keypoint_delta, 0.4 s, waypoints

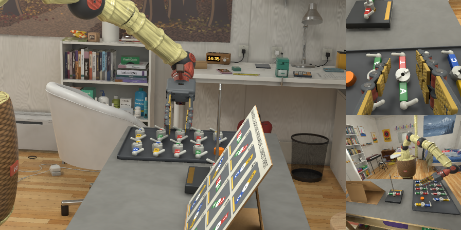R 29 442 1683, -5 56 -83, -100 -1 6, 45. Camera 527, 1 24 97, 100 -3 0

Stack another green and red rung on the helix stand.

R502549491500500501500500501
